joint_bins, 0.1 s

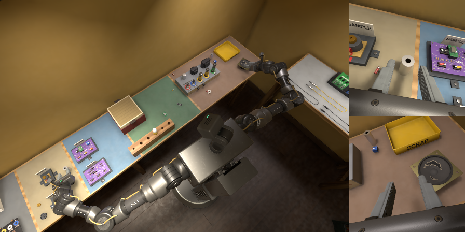R joints 112 102 -103 88 -49 3 -98, 457 -747 143, 76 -8 -65, -10 -99 0, 41. L joints -12 78 26 64 -50 10 -120, 489 799 94, 80 4 -60, 4 -100 0, 42. Torso joints 737. Base. Camera -26 308 1279, 35 -24 -91, -56 -83 1

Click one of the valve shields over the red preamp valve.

128 128 128 128 128 128 128 96 139 128 110 125 135 130 129 97 128 128 128 128
